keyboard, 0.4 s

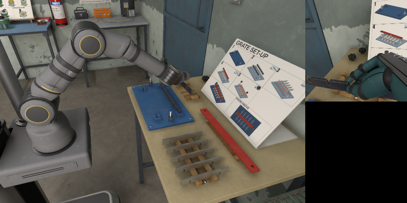R 122 447 844, -20 63 75, 96 0 26, 0, tips 12 33 104, 21 44 105, 5 46 105. Base. Camera 1408, 0 57 82, 100 1 0

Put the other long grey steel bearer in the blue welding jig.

> a83 f1 s49 e2 j1 index -1 -1 -1
